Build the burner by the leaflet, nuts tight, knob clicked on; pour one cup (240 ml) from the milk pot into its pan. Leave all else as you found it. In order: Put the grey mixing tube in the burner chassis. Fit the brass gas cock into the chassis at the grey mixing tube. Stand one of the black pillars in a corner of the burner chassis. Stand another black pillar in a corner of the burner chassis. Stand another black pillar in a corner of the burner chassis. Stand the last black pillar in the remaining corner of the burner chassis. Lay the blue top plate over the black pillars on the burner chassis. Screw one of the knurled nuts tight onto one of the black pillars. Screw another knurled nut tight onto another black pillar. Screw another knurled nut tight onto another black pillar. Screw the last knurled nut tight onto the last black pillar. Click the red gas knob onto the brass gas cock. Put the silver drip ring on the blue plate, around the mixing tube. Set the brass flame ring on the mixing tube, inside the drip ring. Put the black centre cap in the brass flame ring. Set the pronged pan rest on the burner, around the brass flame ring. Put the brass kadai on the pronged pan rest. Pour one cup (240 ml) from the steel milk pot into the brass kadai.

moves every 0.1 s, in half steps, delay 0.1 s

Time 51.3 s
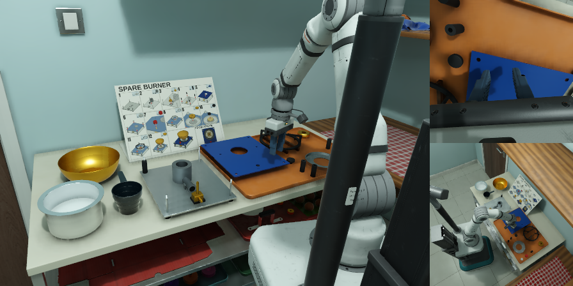C525 R561624503499600500429500430036e574501436

R600512510498514499500
R576508508500510500500
R549504505501506498500
R523500502501502498500
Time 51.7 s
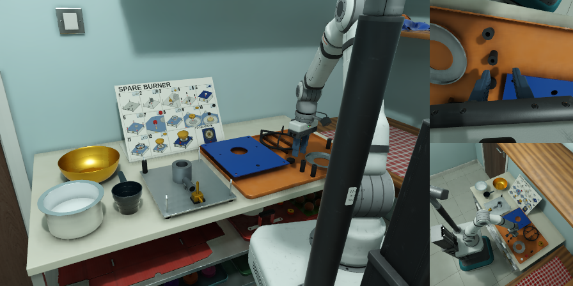C525 R581626505499600500423499437036e581502438

R508500501
R502500501
hold
hold
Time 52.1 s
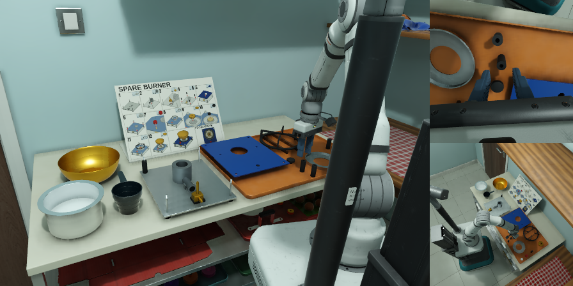C525 R584626505500600500422500437036e582502439

R501510496
R503524492
R505542493
R504552495
R501546498
